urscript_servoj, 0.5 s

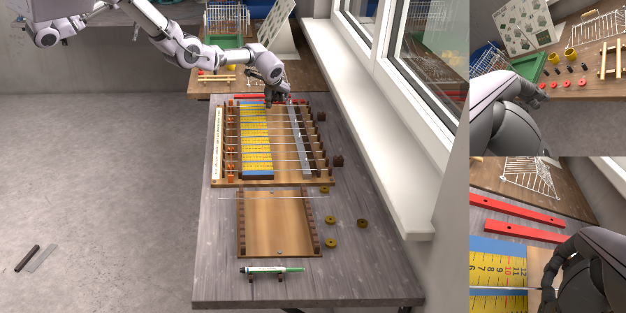R joints 35 -1 44 21 -50 -29, 634 -204 28, -7 8 -99, 93 37 -3, 0, tips 15 39 109, 21 50 110, 5 44 68, -12 41 61, -27 38 55. L joints 1 27 112 23 -75 10, 487 386 190, 0 0 -100, -100 0 0, 96, tips 15 12 123, 26 -105 124, 5 -106 125, -16 -106 122, -40 -102 103. Torso joints 571. Base. Camera -410 -1241 743, 54 65 -53, 76 -65 -1
servoj([0.6086, -0.0147, 0.7758, 0.3695, -0.8661, -0.5048]) # right
rq_move(255) # right
set_thumb([0.015, 0.039, 0.109]) # right
set_index([0.021, 0.050, 0.110]) # right
set_middle([0.005, 0.044, 0.068]) # right
set_ring([-0.012, 0.041, 0.061]) # right
set_little([-0.027, 0.038, 0.055]) # right
servoj([0.0260, 0.4717, 1.9558, 0.3935, -1.3017, 0.1749]) # left
rq_move(0) # left
set_thumb([0.015, 0.012, 0.123]) # left
set_index([0.026, -0.105, 0.124]) # left
set_middle([0.005, -0.106, 0.125]) # left
set_ring([-0.016, -0.106, 0.122]) # left
set_little([-0.040, -0.102, 0.103]) # left
set_torso([0.571])
set_base([0.000, 0.000, 0.0000])

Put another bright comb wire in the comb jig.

servoj([0.6251, -0.0126, 0.7177, 0.3855, -0.8300, -0.5234]) # right
set_thumb([0.015, 0.038, 0.109]) # right
set_index([0.021, 0.051, 0.110]) # right
set_little([-0.027, 0.038, 0.056]) # right
